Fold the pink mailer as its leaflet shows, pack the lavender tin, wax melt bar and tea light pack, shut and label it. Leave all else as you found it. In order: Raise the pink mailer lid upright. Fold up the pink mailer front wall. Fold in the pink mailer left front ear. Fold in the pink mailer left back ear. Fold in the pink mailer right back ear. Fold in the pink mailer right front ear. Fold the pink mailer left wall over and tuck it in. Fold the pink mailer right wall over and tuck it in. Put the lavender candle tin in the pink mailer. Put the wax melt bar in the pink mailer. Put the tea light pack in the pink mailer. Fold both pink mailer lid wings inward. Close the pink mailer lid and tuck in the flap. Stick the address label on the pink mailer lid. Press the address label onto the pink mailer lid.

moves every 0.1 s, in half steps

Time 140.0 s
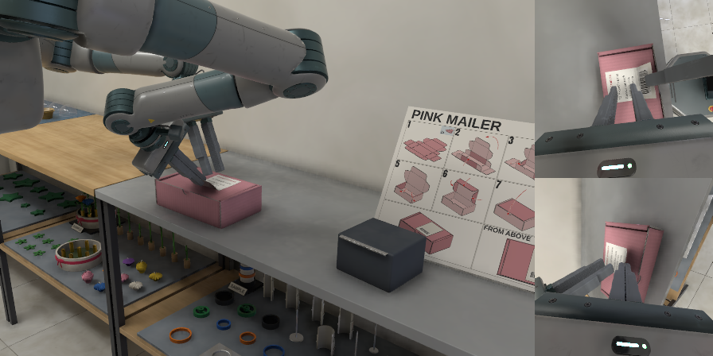C519 R461601533545571555455571445000e509528481 L467600546531592474436500423028e366535590

R499498498500500500514 L517532484
L504518493
L499510498
hold
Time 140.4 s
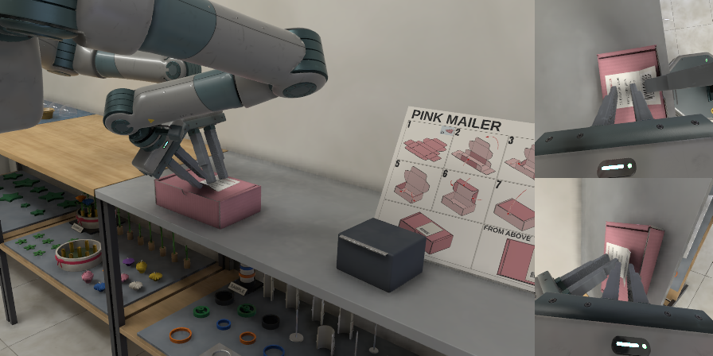C519 R461601533545571555455571445014e509527481 L469604544531591474436500423028e368536589

R497496495
R486478482e493470521
R473460468499500502500e483440541
R464442457492500506500e484418545
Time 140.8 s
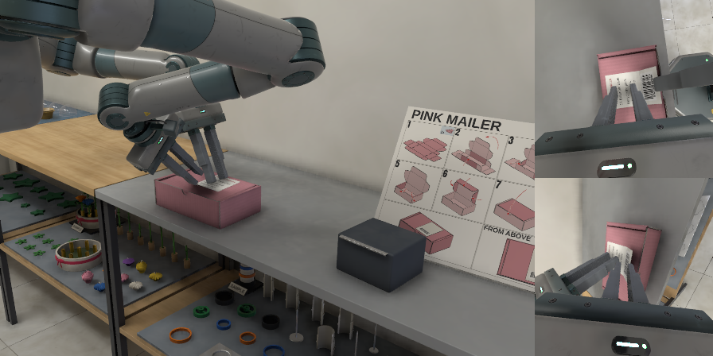C519 R458597530544571555455570445014e508523484 L469604544532591474436500423028e368536589

R459434450482500514500e488402536
R456430445474502520500e500394523
R458432446471502523500e514402504 L497502497
R469452461477500519500 L487490486
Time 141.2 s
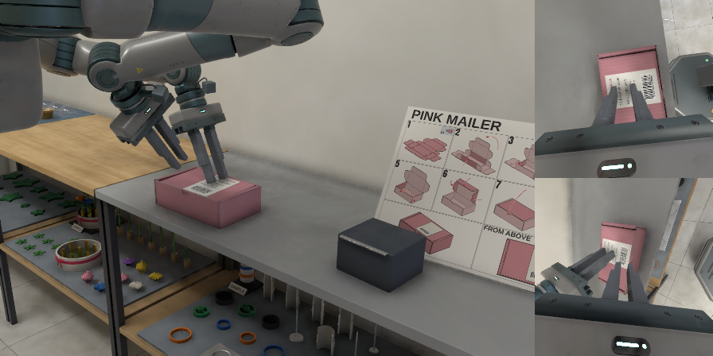C519 R450585521536583544447556436014e507506489 L469604544532591474436501423028e368537589

R485474478 L476480473
R494492490 L469482461
L466496458
L475514469
